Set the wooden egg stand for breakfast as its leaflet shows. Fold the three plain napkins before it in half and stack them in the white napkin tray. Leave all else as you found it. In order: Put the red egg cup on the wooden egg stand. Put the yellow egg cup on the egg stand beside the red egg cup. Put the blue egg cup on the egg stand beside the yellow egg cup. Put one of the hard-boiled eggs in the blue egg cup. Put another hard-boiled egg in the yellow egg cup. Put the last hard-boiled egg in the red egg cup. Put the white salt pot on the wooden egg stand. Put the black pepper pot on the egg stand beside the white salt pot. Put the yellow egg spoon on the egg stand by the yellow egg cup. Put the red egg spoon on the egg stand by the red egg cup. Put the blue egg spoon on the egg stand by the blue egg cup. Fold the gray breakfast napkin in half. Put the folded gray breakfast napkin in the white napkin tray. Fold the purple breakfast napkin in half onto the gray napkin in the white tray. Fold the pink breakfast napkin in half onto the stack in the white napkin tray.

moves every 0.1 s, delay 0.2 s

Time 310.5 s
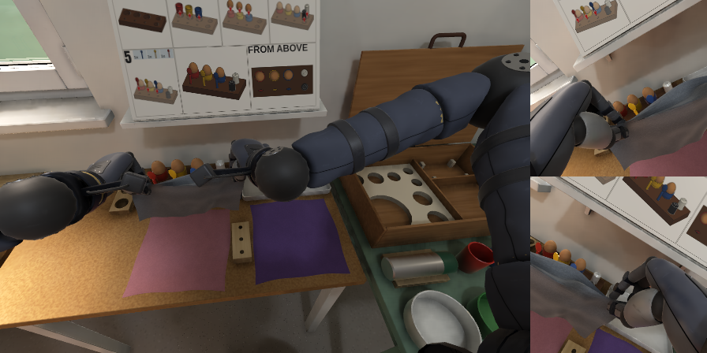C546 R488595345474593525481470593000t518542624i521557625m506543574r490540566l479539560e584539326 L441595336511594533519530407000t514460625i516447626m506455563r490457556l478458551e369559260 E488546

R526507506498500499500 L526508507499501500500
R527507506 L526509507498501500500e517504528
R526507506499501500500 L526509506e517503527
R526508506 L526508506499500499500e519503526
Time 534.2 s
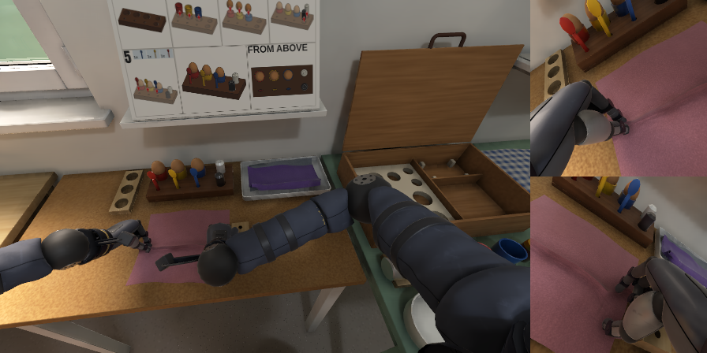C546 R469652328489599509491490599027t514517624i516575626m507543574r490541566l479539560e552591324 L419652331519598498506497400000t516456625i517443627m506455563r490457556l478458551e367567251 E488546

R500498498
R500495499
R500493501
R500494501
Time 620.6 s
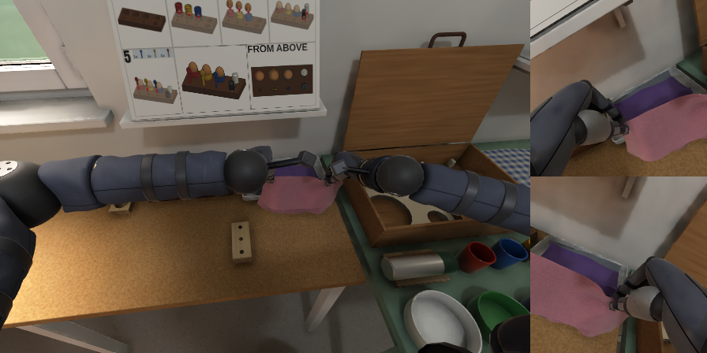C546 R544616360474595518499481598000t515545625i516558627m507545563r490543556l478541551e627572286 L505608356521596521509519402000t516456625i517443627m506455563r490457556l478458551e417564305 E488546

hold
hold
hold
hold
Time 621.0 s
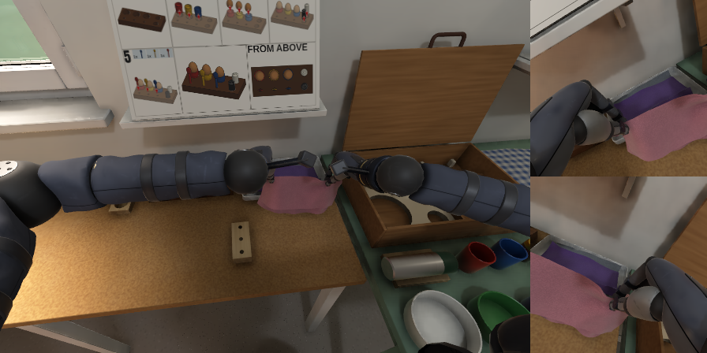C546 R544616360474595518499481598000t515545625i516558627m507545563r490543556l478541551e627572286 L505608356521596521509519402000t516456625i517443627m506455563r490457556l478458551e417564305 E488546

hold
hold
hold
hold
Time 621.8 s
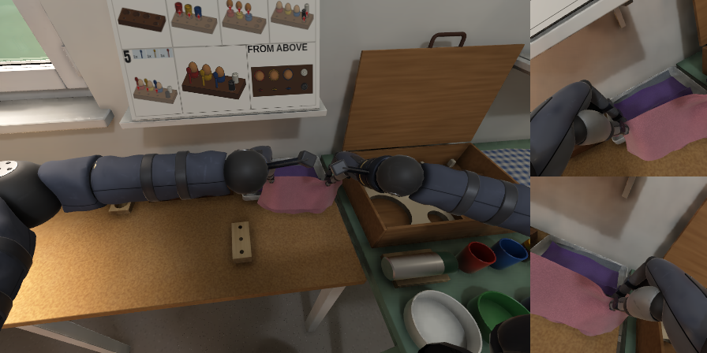C546 R544617360474595518499481598000t515545625i516558627m507545563r490543556l478541551e627572286 L505609356521596521509519402000t516456625i517443627m506455563r490457556l478458551e418564305 E488546

R499503501 L498506500500500499500
R499505502 L498508501
R498506502500501499500 L498509501
R497506502 L497510502500500499500
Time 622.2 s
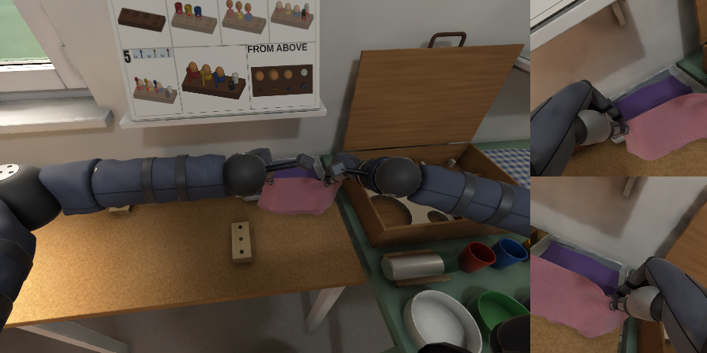C546 R544618360474595518499481598000t515545625i516558627m507545563r490543556l478541551e627573287 L504611356521595521509519402000t516456625i517443627m506455563r490457556l478458551e417566304 E488546

R497506503500500499500 L496510503
R497506504 L495510504501500499500e496502498
R496506506501499499500 L495510506501500498500e497503498
R495506507501499498500 L495509507
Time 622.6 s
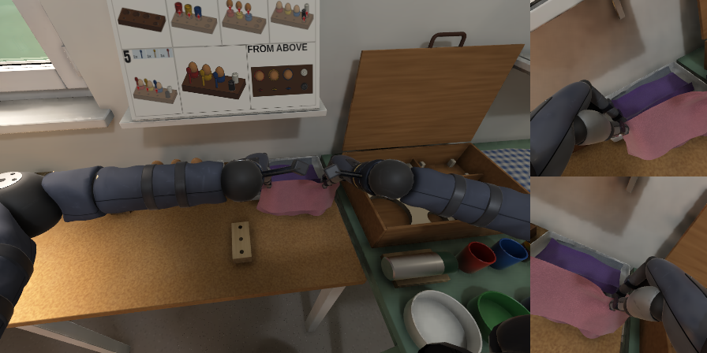C546 R543621362476595518499481598000t515545625i516558627m507545563r490543556l478541551e625576288 L503616357523595521509520402000t516456625i517443627m506455563r490457556l478458551e415568303 E488546

R495506507 L494509507501501498500
R495505508501499499500 L494509508
R495504508 L494508509501500498500
R495504509501499499500e494502508 L495507509501500498500
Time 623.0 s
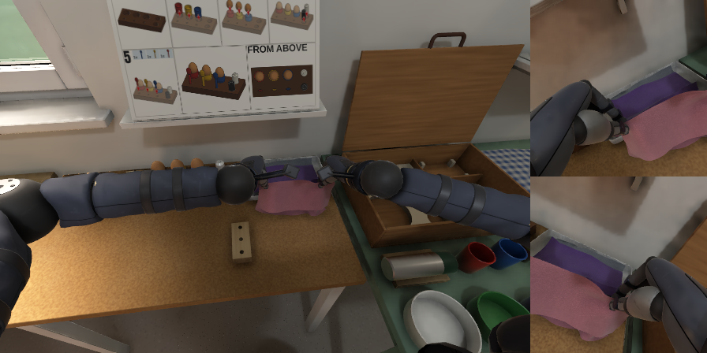C546 R541624365478596519497480598000t515545625i516558627m507545563r490543556l478541551e623579291 L501620361525594522509520402000t516456625i517443627m506455563r490457556l478458551e413571302 E488546

R495504510501499498500 L495506510501500498500
R496503512501499499500 L495506512
R496502513501499499500 L495505513502500499500
R495501513502499499500 L495504513502500499500
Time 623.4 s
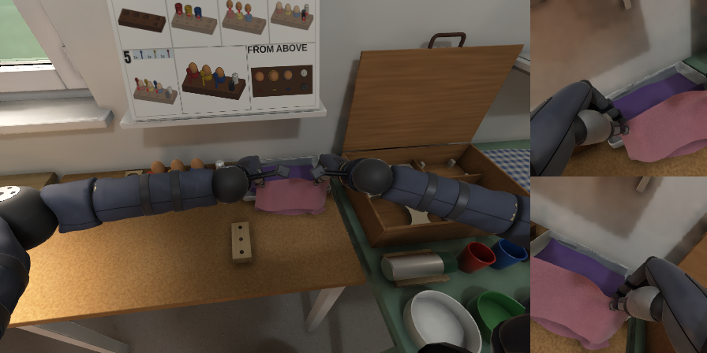C546 R539626370479596520496479598000t515545625i516558627m507545563r490543556l478541551e620580295 L498623366528593523509521403000t516456625i517443627m506455563r490457556l478458551e412573301 E488546

R496501513502499499500 L495504513502500499500
R496501514502499499500 L495503514502501499500
R496500514502499499500 L496502513502501499500e501499501
R496500513502499499500 L496501513502500499500
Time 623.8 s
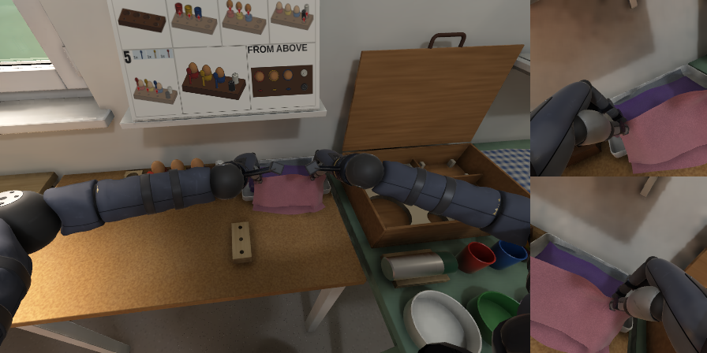C546 R537626376480596522493477597000t515545625i516558627m507545563r490543556l478541551e617583298 L496625372529592526509524403000t516456625i517443627m506455563r490457556l478458551e412575300 E488546

R498499513502499500500 L497499512502500499500
R498498513503499500500 L498499512502500500500
R498498512503499500500 L498498511503500500500
R498499512502499500500 L498498510
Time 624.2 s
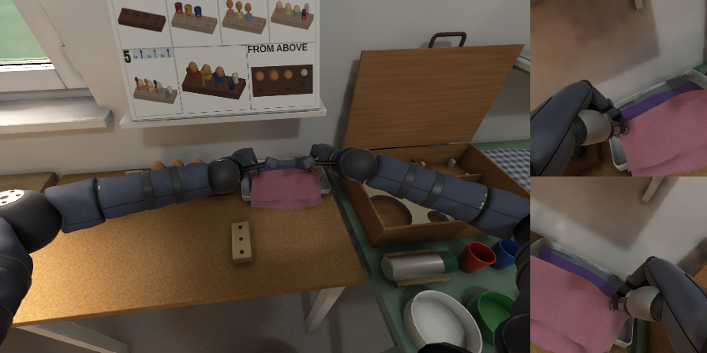C546 R536626382481595524492474596000t515545625i516558627m507545563r490543556l478541551e614584300 L495625378530591528509527404000t516456625i517443627m506455563r490457556l478458551e413574301 E488546

R498498511502499500500 L498498510502500500500
R498499509502499500500 L499498509502500500500
R499499507502499501500 L499499506502500500500
R499499505 L499499504
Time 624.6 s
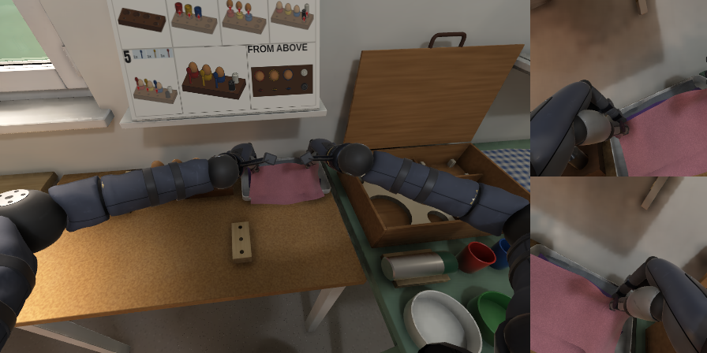C546 R535625387480594527490471595000t515545625i516558627m507545563r490543556l478541551e612584302 L494624382530590531509530405000t516456625i517443627m506455563r490457556l478458551e414575301 E488546

R499499503 L499500503
hold
R500500501 L500500500
hold
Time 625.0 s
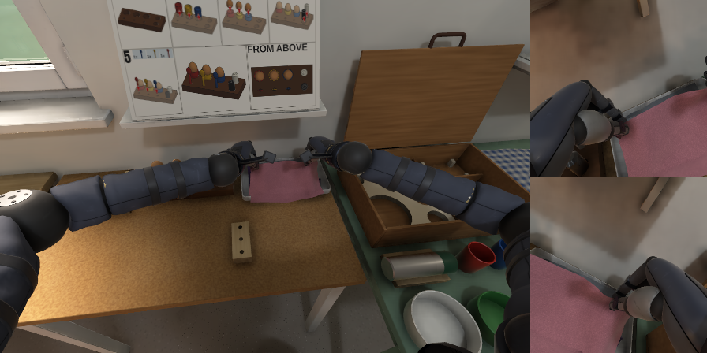C546 R534625388479594528490470595000t515545625i516558627m507545563r490543556l478541551e612585303 L494624384530590532509531405000t516456625i517443627m506455563r490457556l478458551e414575301 E488546

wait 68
L500499500
R500499500501500500500 L500499501501500500500
R500498501 L500498501
R499498502501499500500 L499498501501500500500
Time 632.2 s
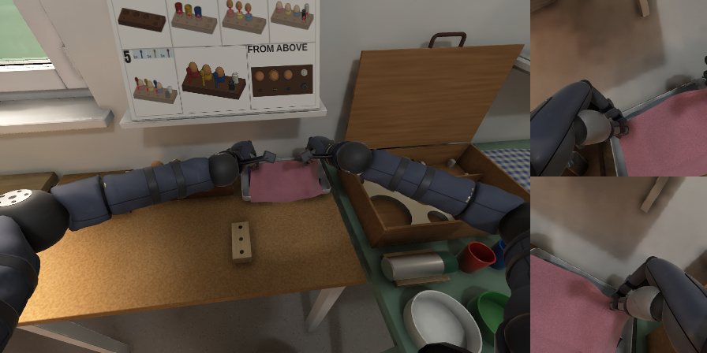C546 R535625389479594528490469595000t515545625i516558627m507545563r490543556l478541551e612585303 L494624384530590532509531405000t516456625i517443627m506455563r490457556l478458551e415575301 E488546

R499498503 L499497502
R500498504502499500500 L500496503502500501500e501496501
R500497505503499500500 L500495504503500501500e502496502
R500497505 L500495503
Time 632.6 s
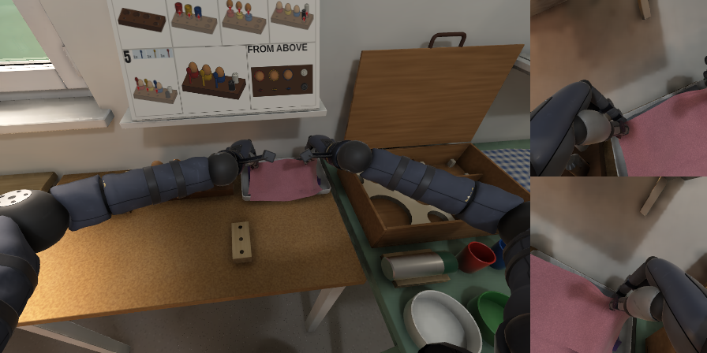C546 R534624390479593530489467594000t515545625i516558627m507545563r490543556l478541551e612585303 L494622385529589534509533406000t516456625i517443627m506455563r490457556l478458551e415575302 E488546

R499497505502499500500 L500496503502500500500
R499496505503499501500 L499495504503500500500
R499497504503499501500 L499496504
R500497504502499500500 L500495503502500500500
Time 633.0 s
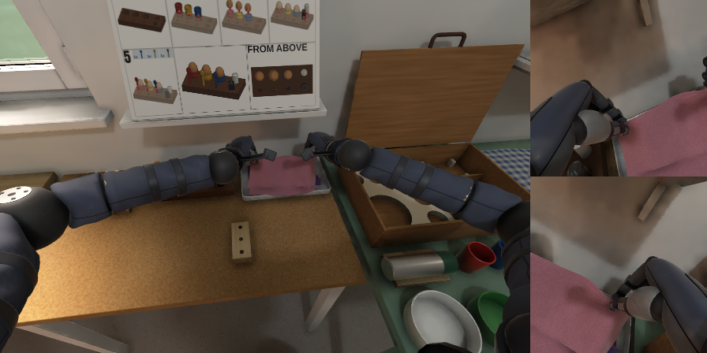C546 R534623393478592533488464592000t515545625i516558627m507545563r490543556l478541551e611585303 L494620387529588537508537407000t516456625i517443627m506455563r490457556l478458551e415574302 E488546

R500497505502499500500 L501495503503500500500
R499497505502499500500 L500496503503500500500
R499497505502499500500 L499496503502500500500
R500497504502499501500 L499496503502500500500
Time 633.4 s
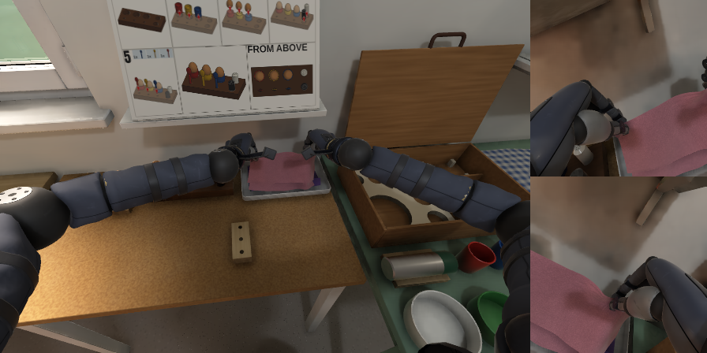C546 R534622395477591535486461591000t515545625i516558627m507545563r490543556l478541551e611585304 L494618388529587541508540409000t516456625i517443627m506455563r490457556l478458551e415574302 E488546

R500497503502500501500 L500496503
R500498502501500500500 L500497502501500500500
hold
R500500501501500500500
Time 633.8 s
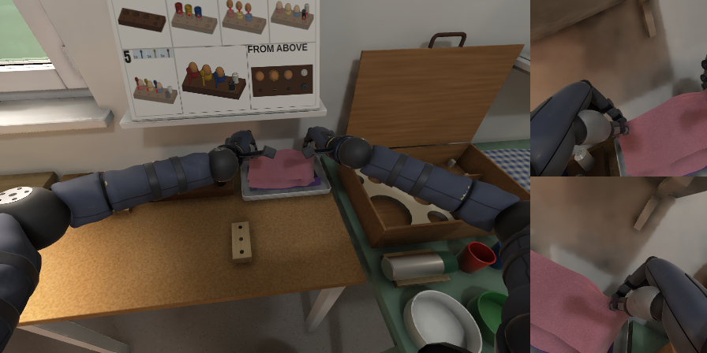C546 R534620396476590537486459590000t515545625i516558627m507545563r490543556l478541551e610585304 L494617390529586542508542410000t516456625i517443627m506455563r490457556l478458551e415574302 E488546

hold
L500499500
R500499500
hold
hold
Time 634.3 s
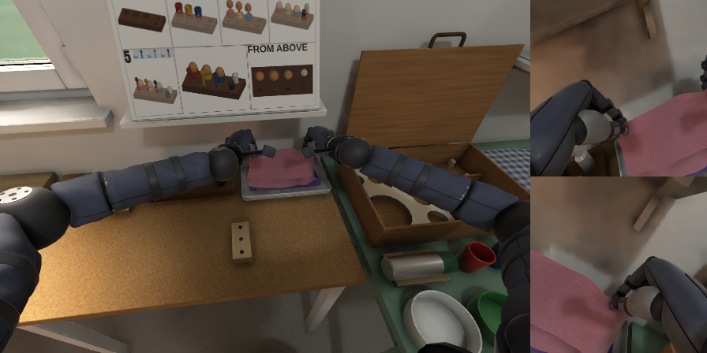C546 R534620397476589538486458590000t515545625i516558627m507545563r490543556l478541551e610585304 L494617390529586543508542410000t516456625i517443627m506455563r490457556l478458551e415574302 E488546

hold
L500500500
hold
hold
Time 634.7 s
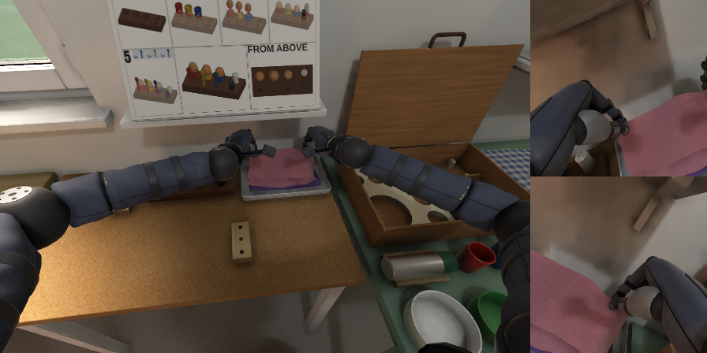C546 R534620397476589538486458590000t515545625i516558627m507545563r490543556l478541551e610585304 L494617390529586542508542410000t516456625i517443627m506455563r490457556l478458551e415574302 E488546

hold
hold
hold
hold
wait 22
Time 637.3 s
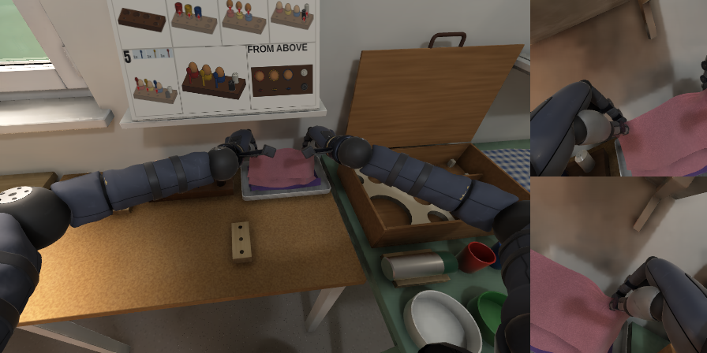C546 R534620397476589538486458590000t515545625i516558627m507545563r490543556l478541551e610585304 L494617390529586543508542410000t516456625i517443627m506455563r490457556l478458551e415574302 E488546

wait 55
L500500499
hold
L500500498
R500500500 L500500498
L501500497
R500501500499500500500 L501500496
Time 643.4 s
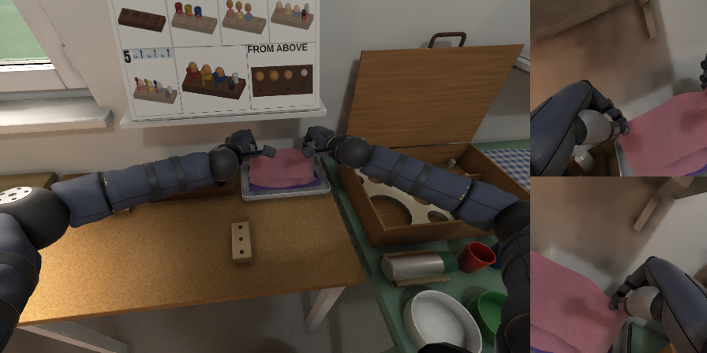C546 R534620397476589538486458590000t515545625i516558627m507545563r490543556l478541551e610585304 L494617389529586543508542410000t516456625i517443627m506455563r490457556l478458551e415574302 E488546

L501501495
R499500501 L501501495
L501500495499500500500
R500500500 L501500495
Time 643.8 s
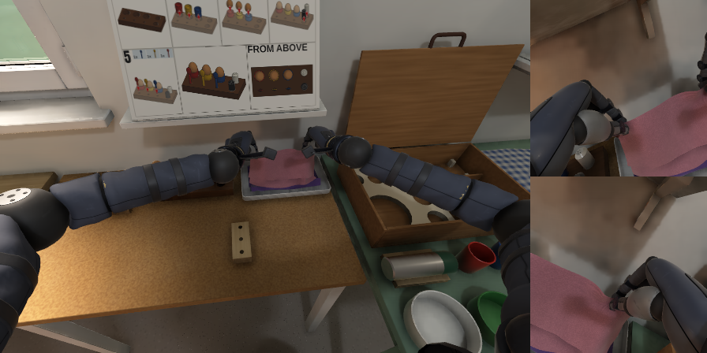C546 R534621397476590537486459590000t515545625i516558627m507545563r490543556l478541551e610585304 L494617387529586542508542410000t516456625i517443627m506455563r490457556l478458551e414575301 E488546

R500501500499500500500 L502501495
L502502496
L501502496499500500500e500496501
R500501501 L501502496e500496501
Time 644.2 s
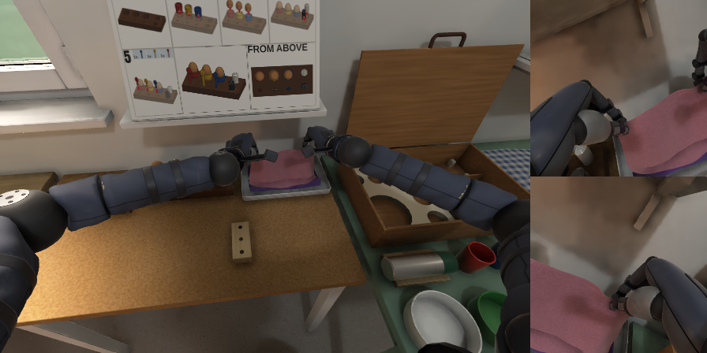C546 R534621397476590536486460590000t515545625i516558627m507545563r490543556l478541551e610585304 L495617385529586542508541409000t516456625i517443627m506455563r490457556l478458551e414575301 E488546

R500501501499500499500 L501502497
R500501501 L500503498499500500500
R499501501 L500503499
R499502501 L500502499
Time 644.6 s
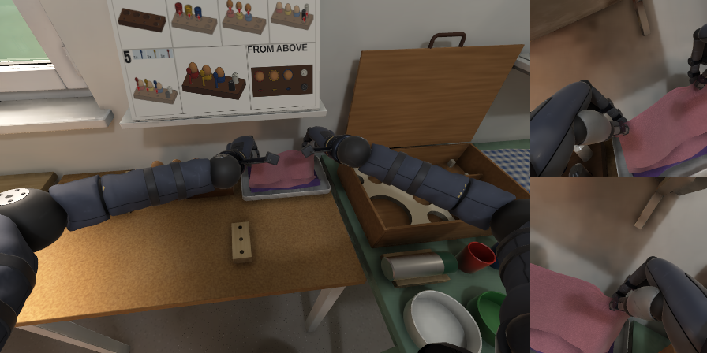C546 R534621398477591536485460591000t515545625i516558627m507545563r490543556l478541551e609585305 L495619384529587541508540409000t516456625i517443627m506455563r490457556l478458551e414575301 E488546

R500501501499500500500 L501502499
L500502499
L500501499499500500500
L500501499
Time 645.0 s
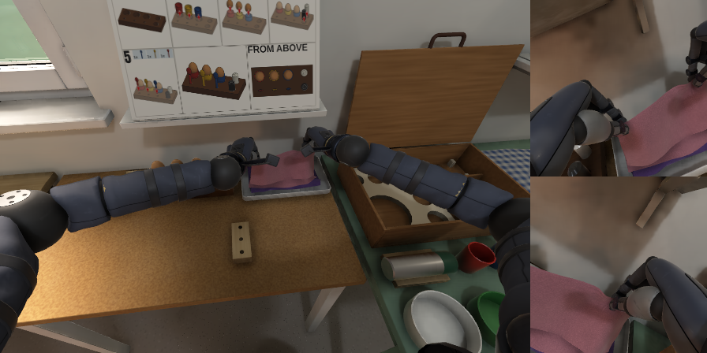C546 R534622398477591535485461591000t515546625i516558627m507545563r490543556l478541551e609585305 L495620384529587540508540409000t516456625i517443627m506455563r490457556l478458551e414575301 E488546

hold
R500500500
hold
hold
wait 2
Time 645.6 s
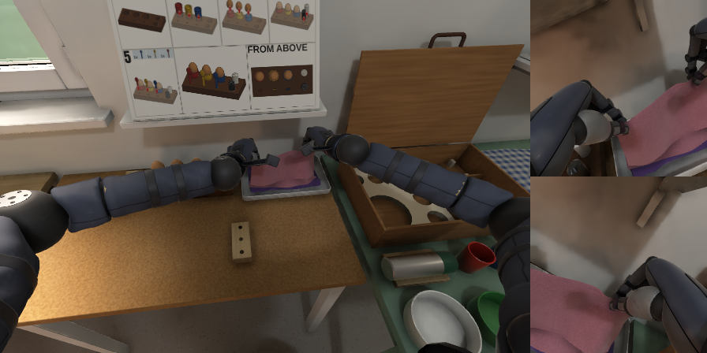C546 R534622398477591535485461591000t515546625i516558627m507545563r490543556l478541551e609585305 L495620383529587540508539408000t516456625i517443627m506455563r490457556l478458551e414575301 E488546

hold
hold
hold
hold
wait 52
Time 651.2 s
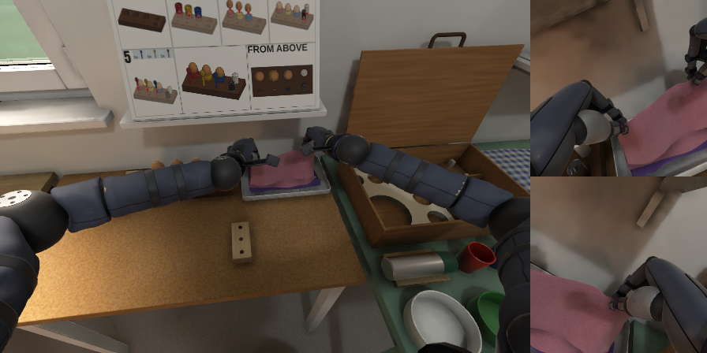C546 R534622398477591535485461591000t515546625i516558627m507545563r490543556l478541551e609585305 L495620383529587540508539408000t515456625i517443627m506455563r490457556l478458551e414575301 E488546

hold
hold
hold
hold
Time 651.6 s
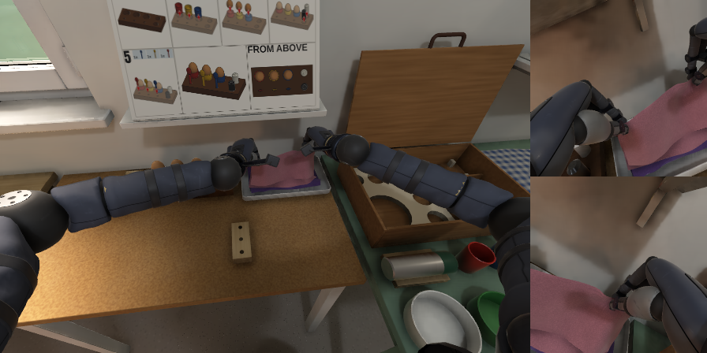C546 R534622398477591535485461591000t515546625i516558627m507545563r490543556l478541551e609585305 L495620383529587540508539408000t515456625i517443627m506455563r490457556l478458551e414575301 E488546

hold
hold
hold
hold
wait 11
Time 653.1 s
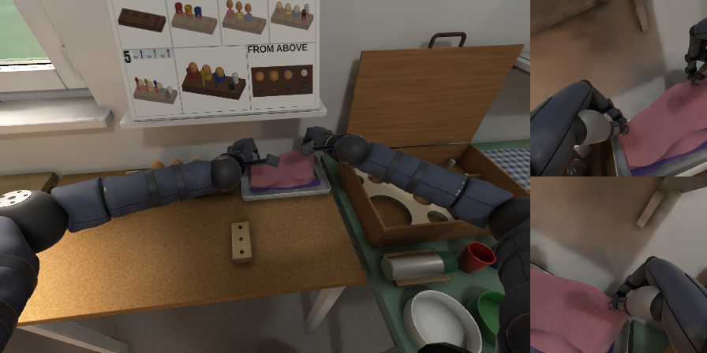C546 R534622398477591535485461591000t515546625i516558627m507545563r490543556l478541551e609585305 L495620383529587540508539408000t515456625i517444627m506455563r490457556l478458551e414575301 E488546

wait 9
L500500500
R499500500 L500501500
R499501501
L500502500
R500501501499500500500 L500503501
R500502502 L500503501499500500500
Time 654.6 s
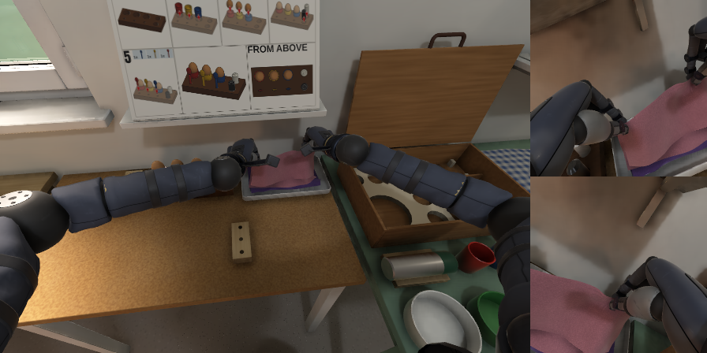C546 R533622398477591535485461591000t515546625i516558627m507545563r490543556l478541551e609585306 L495620383529587540508539408000t515456625i517444627m506455563r490457556l478458551e414576301 E488546

R500502502 L500503501
R500502502499500500500 L500503502
R500502502 L500503502499500500500
R500502502499500500500 L499503502
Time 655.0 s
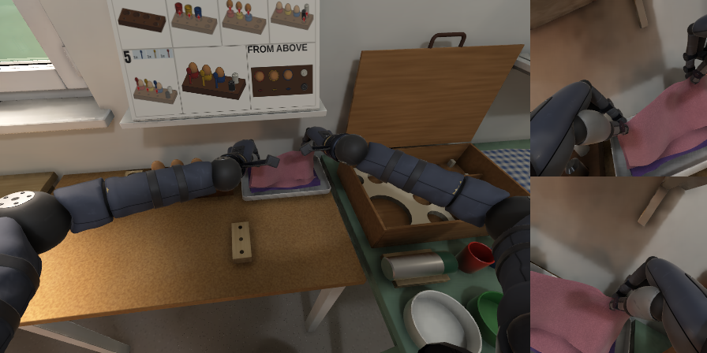C546 R533623399477591534485462592000t515546625i516558627m507545563r490543556l478541551e608585306 L496622384529588539508538408000t515456625i517444627m506455563r490457556l478458551e415576301 E488546

R500502502 L499502503
R499502502499500500500 L499502504499500500500
R499502501 L499502505
R500502501 L499502505499500499500
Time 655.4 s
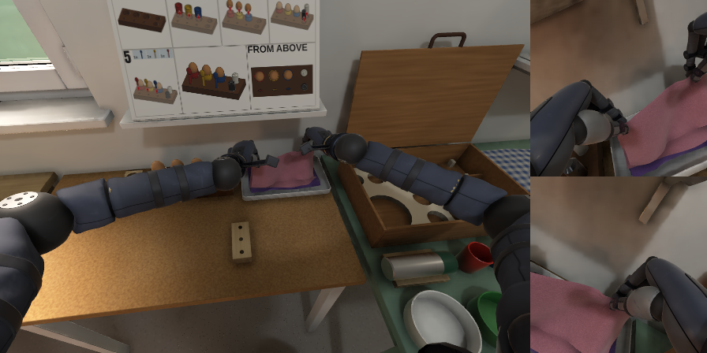C546 R533624400477592532485464592000t515546625i516558627m507545563r490543556l478541551e607585307 L495623385529588538508537407000t515456625i517444627m506455563r490457556l478458551e416576302 E488546

R500502502499500499500 L499502505
L498502505499500500500
R500501502499500500500 L498502505
R500502502 L498502505
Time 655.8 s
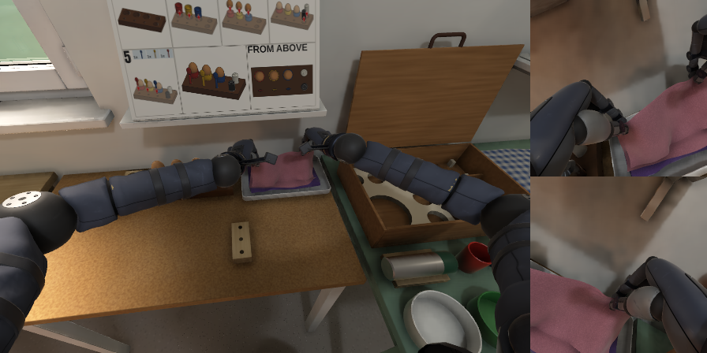C546 R533625401478592531485465593000t515546625i516558627m507545563r490543556l478541551e606585308 L495624387530588536509535407000t515456625i517444627m506455563r490457556l478458551e417576302 E488546

R500503502499500500500 L499503504499500500500
R500503502 L499504504
R500503502499500500500 L499504505499500500500
R499503502 L499504505
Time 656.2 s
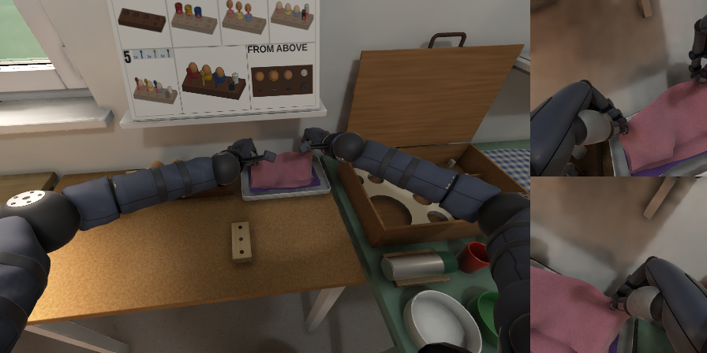C546 R533626402478593530485467593000t515546625i516558627m507545563r490543556l478541551e606585308 L494626390529589535509534406000t515456625i517444627m506455563r490457556l478458551e418576302 E488546

R499503502 L499504505
R499503502499500500500 L499504504499499500500
R500504503 L499504504
R500503503 L499504505499500500500
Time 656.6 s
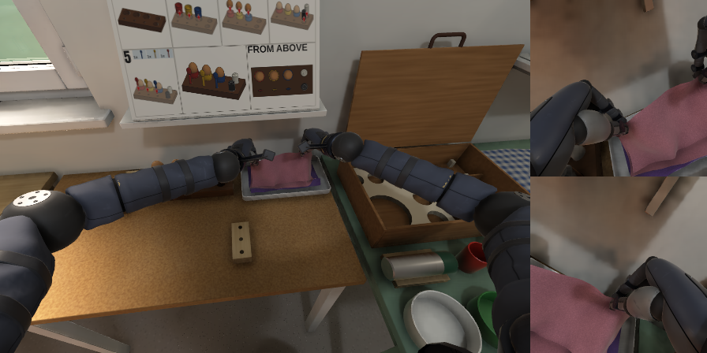C546 R533628402478593529485467593000t515546625i516558627m507545563r490543556l478541551e605585309 L494628392529589534509533406000t515456625i517444627m506455563r490457556l478458551e420577303 E488546

R500503502499501499500 L499504505e504497502
R500503502 L499503504
R500502502 L499502503
R500502501 L499503502499500500500
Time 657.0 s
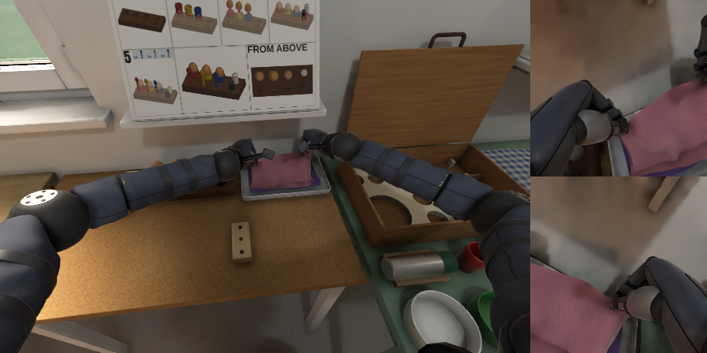C546 R533630404478594528486469594000t515546625i516558627m507545563r490543556l478541551e603586310 L493630394529590533509532406000t515455625i517444627m506455563r490457556l478458551e421577303 E488546

hold
L500500501
R499500500499500500500 L500500500
hold
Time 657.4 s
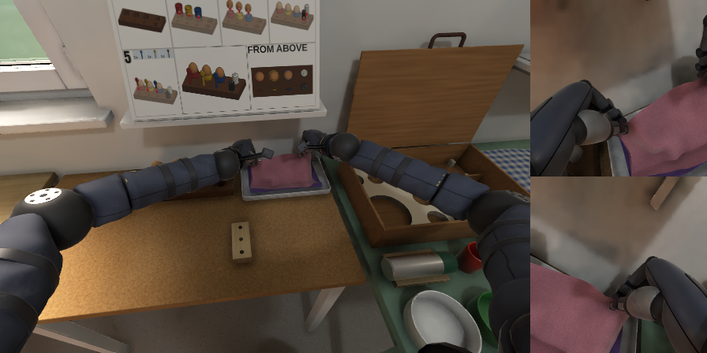C546 R533630404479594528486469594000t515546625i516558627m507545563r490543556l478541551e603586310 L493631395529590532509531405000t515455625i518444627m506455563r490457556l478458551e422577304 E488546

hold
hold
L500500500
hold
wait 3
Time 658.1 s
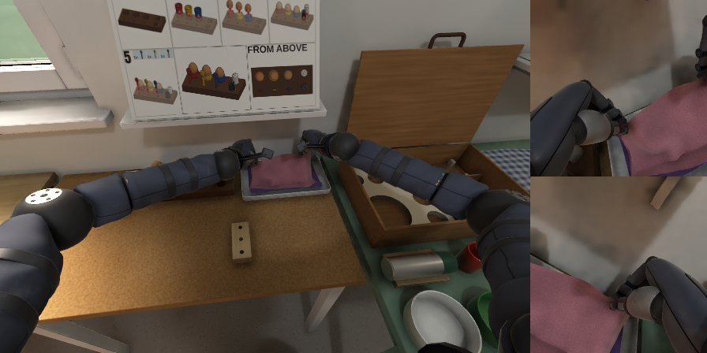C546 R533630404479594527486470594000t515546625i516558627m507545563r490543556l478541551e603586310 L493631395529590532509531405000t515455625i518444627m506455563r490457556l478458551e422577304 E488546

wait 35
R500500500
L500500500
R500501500 L500501501
R500502501 L500502502
R500502502 L499502502
R500503502 L499503503
R500504502 L499504504
R500504502 L500504504499500500500
